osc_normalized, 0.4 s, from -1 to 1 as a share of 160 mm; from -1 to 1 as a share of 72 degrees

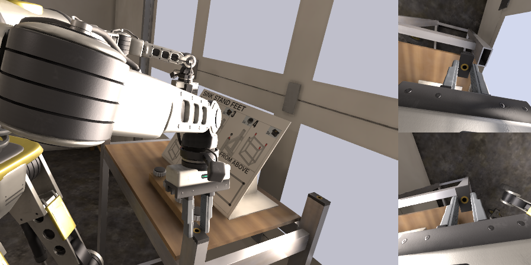R 455 -114 96, 11 -17 -98, -83 -56 0, 25. L 329 646 142, 0 0 -100, 83 56 0, 25. Base. Camera 439 -551 421, -1 95 -30, 99 6 14

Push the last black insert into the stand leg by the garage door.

[0.006, 0.000, 0.000, -0.001, 0.005, 0.000, 0.09, 0.003, -0.001, 0.000, 0.000, 0.000, 0.000, 1.00, 0.000, 0.000, 0.000]
